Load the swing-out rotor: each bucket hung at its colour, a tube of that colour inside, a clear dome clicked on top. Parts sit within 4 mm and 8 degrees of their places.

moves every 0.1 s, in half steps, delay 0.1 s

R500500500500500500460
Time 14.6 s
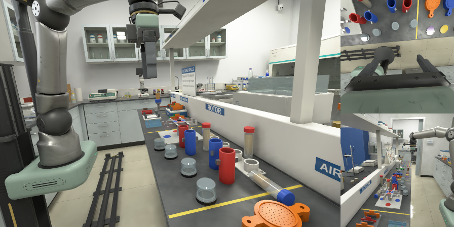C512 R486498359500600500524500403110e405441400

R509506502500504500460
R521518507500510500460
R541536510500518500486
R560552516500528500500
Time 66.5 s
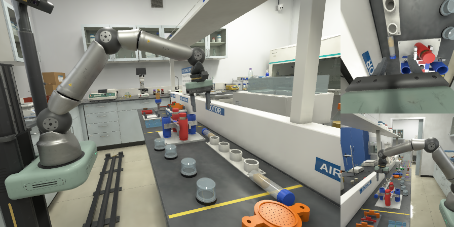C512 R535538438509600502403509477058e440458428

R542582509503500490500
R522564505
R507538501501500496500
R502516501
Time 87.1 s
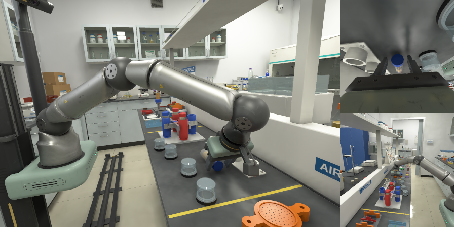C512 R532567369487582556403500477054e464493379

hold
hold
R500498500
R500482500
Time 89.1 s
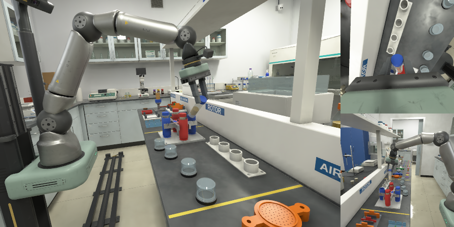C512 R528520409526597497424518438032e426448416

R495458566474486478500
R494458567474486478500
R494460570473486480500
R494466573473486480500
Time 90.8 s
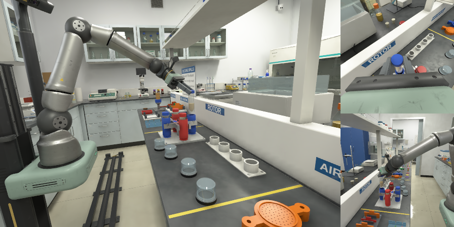C512 R524516452573559465456501410032e408444436

R500544497e506508521
R499556502
R500572500
R500580500
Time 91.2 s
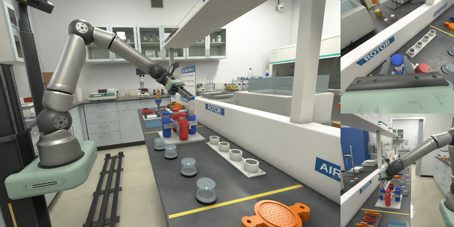C512 R524525452572560465456501410032e409446440

R500564500
R500540500
R500518500
hold
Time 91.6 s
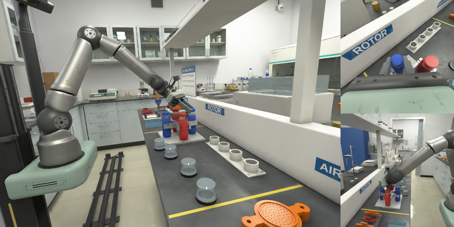C512 R524539452572560466456501410032e413450447

hold
R500500500500500500536
hold
hold
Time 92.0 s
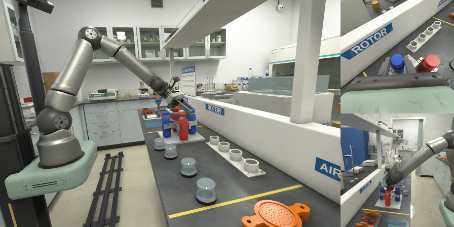C512 R524540452572560466456501410053e414450447

hold
R500490500
R500472497
R497450485501498506500
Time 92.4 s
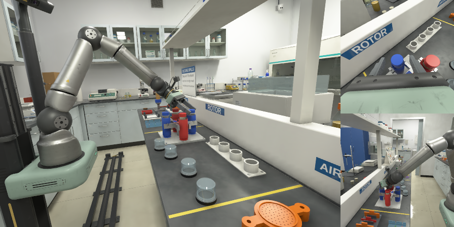C512 R524539452572560466456501410068e413450447

R495430468503494515500
R490434443505488522500
R485466418507486526500
R485500405506484528500
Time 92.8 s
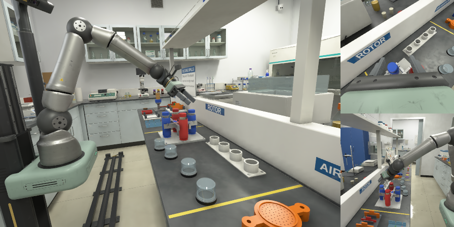C512 R523526444567567470460499408068e409444433

R485522402504484529500
R484532404504484529500
R482538402504484529500
R482540402504484529500
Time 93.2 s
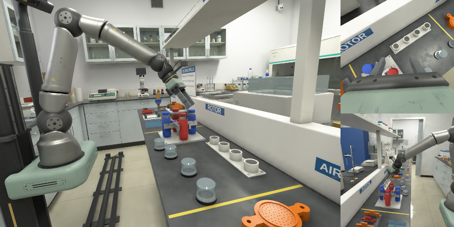C512 R519529423554582480472495404068e407441421

R484540404506484531500
R484540404506484531500
R484540404506484528500
R484538404506484528500
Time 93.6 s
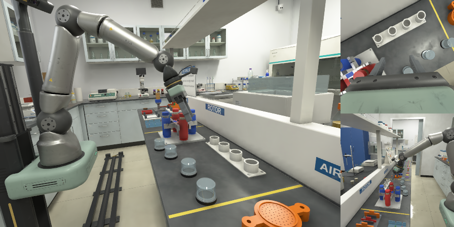C512 R515539398533594490486495401068e417444412

R484538404504484529500
R484542404504484529500
R482546405504484529500
R485542420505486525500
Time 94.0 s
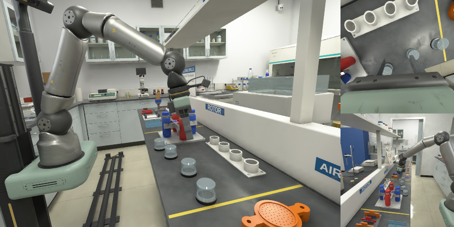C512 R512547379515599497498497400068e426448405

R491534446503490518500
R494522472501494511500
R498510490
hold
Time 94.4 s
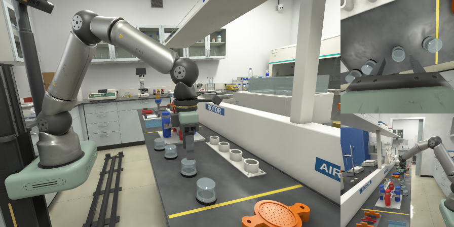C512 R510555366500600500506500400068e436454398

R500498500
hold
R500516500
R501548498
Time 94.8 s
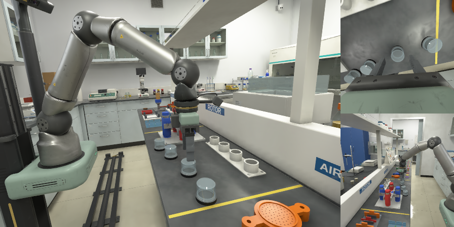C512 R510555366500600500506500400068e436454398

R501560498
R500546500
R499522502
R500508500
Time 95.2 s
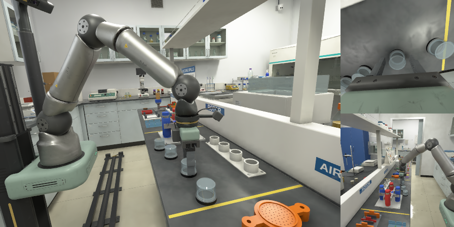C512 R510565366500600500506500400068e440458397

hold
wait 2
R500500500500500500460
hold
hold
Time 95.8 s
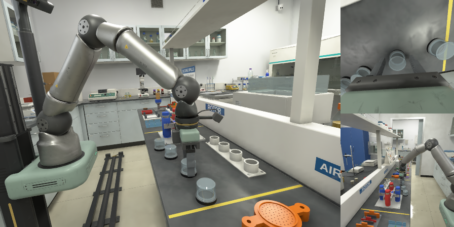C512 R510566366500600500506500400056e440458397

hold
R500490500
R500472500
R501448514
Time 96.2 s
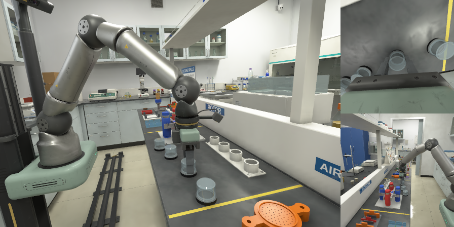C512 R510565366500600500506500400043e440458397

R505424535500498500500
R508418559
R512432577500498500500
R516446591500496500500
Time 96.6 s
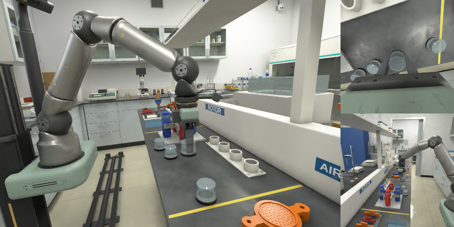C512 R511550373500600500507500400043e434453401

R515452598
R514456600500498500500
R515458598
R517458599502498501500
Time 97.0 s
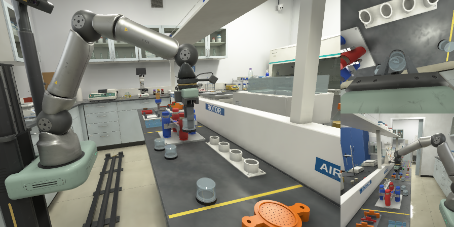C512 R514539394501600500509499400043e430450409

R515460601502496501500
R517460599
R517460599500498500500
R515464601500496500500
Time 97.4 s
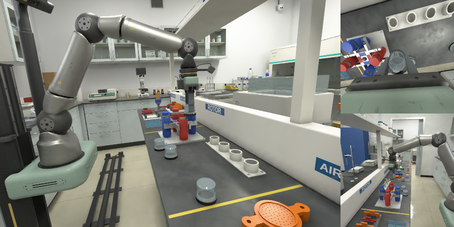C512 R518530417500600500511500401043e429450415

R516470604
R516488604
R517510602500498500500
R514526584501496498500
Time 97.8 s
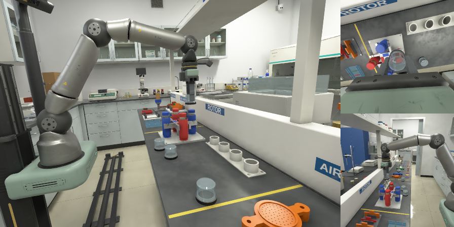C512 R521523440500600500513500401043e433453423

R509534552
R504526524
R501514508
hold
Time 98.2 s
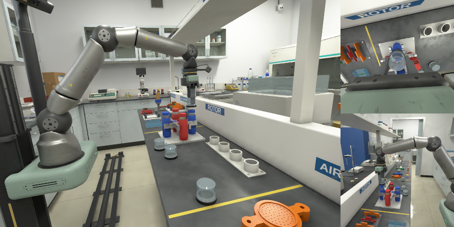C512 R523530453501600500515500401043e437456428

hold
hold
R498510499500500503500
R498524499
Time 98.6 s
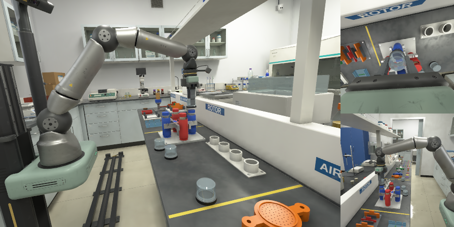C512 R523530453501600500515500401043e437456428

R500534500
R500538500
R500538500
R500532500
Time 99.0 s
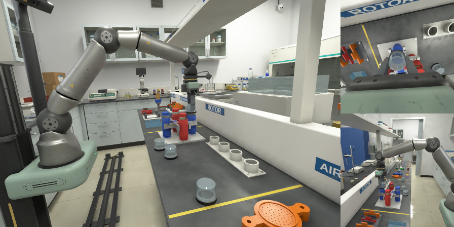C512 R523538453499600500515500401043e438457428

R500528500
R502530501500500503500
R500536500
R500546500
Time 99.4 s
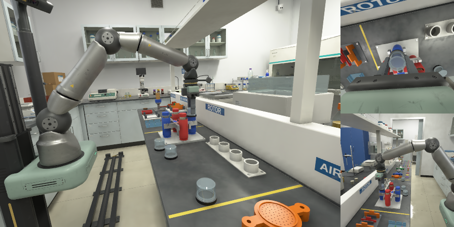C512 R523541453499600500515500401043e440458429

R500546500
R500544500
R500524500
R500506500502500501500
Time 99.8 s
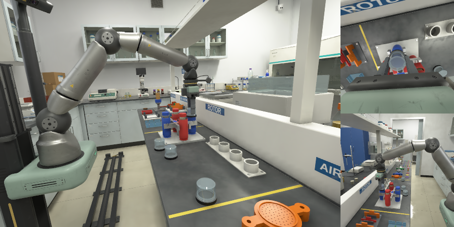C512 R523541453500600500515500401043e440458429

R500500500
hold
hold
R499500502500500500525
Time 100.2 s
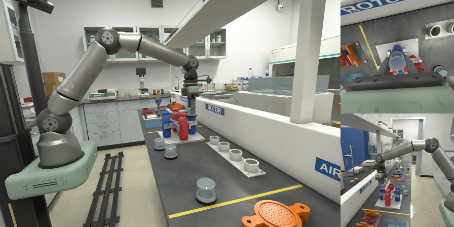C512 R523541453499600500515501401043e439458429

hold
R500500500
hold
R500486500
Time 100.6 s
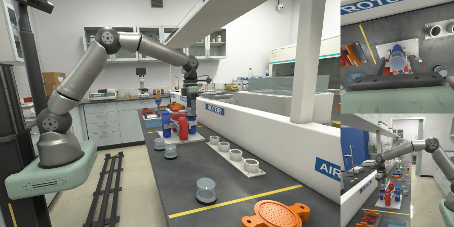C512 R523541453499600500515500401068e439458429

R500462500
R500434490
R499414473500502500500
R496420448500504500500
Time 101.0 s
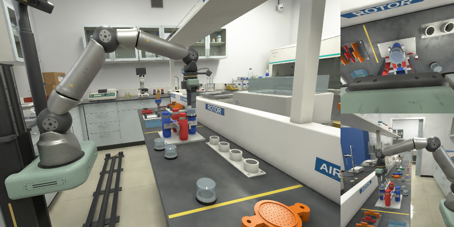C512 R523531451499600500515501401068e438457428

R495444421500506500500
R495478402
R496508395500504500500
R494526394500504500500
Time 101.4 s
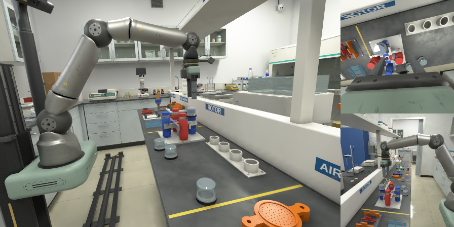C512 R522521433500600501511501401068e433453421

R493532396500504500500
R494534397498504499500
R496534395497504500500
R496534395499506502500
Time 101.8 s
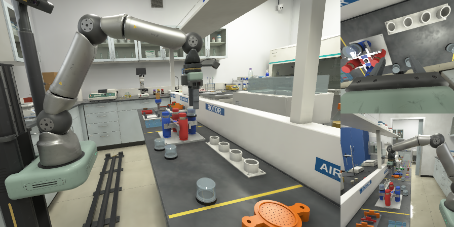C512 R520528409500600500508500400068e432451414

R494534397
R493534396500504500500
R494534397498504499500
R494534397498504499500
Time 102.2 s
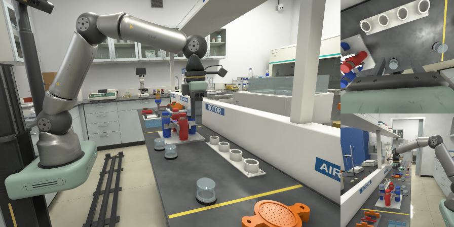C512 R519536386499600500504500400068e434452406

R494534397500504500500
R496536395500506500500
R496536395
R494536397498504499500
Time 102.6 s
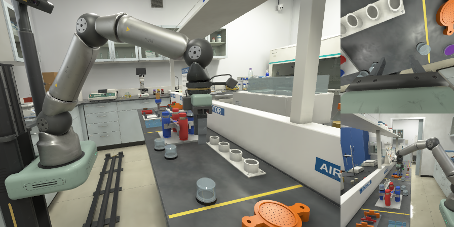C512 R518544362500600500501500400068e438456397

R493538398498504499500
R494538412500504500500
R498536433
R499528460498502499500
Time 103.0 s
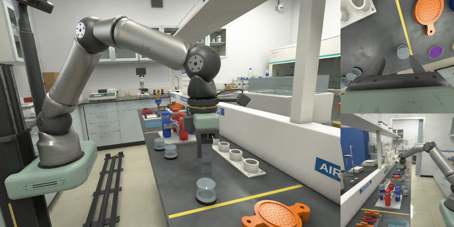C512 R517553340500600500498500400068e444464385

R498512483
hold
R500500500500500500500
hold
R502518501
